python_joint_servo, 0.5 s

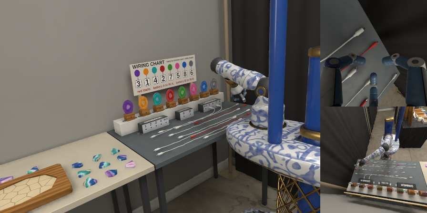R joints 2 70 -60 76 38 39 100, 526 -450 890, -2 -56 -83, -89 -37 28, 42, tips 0 -29 133, 25 15 133, -25 14 132. Torso joints 543. Base. Camera -491 943 1347, 81 -52 -26, -56 -82 -11
arm.servo_j([0.032, 1.215, -1.044, 1.330, 0.670, 0.681, 1.746])
arm.gripper.move(0.042)
arm.move_thumb(0.000, -0.029, 0.133)
arm.move_index(0.025, 0.015, 0.133)
arm.move_middle(-0.025, 0.014, 0.132)
torso.move(0.543)
base.move(0.000, 0.000, 0.000)

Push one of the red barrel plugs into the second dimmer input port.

arm.servo_j([0.148, 1.321, -1.014, 1.149, 0.674, 0.696, 1.758])
arm.gripper.move(0.019)
arm.move_thumb(0.000, -0.019, 0.131)
arm.move_index(0.014, 0.008, 0.131)
arm.move_middle(-0.015, 0.009, 0.131)
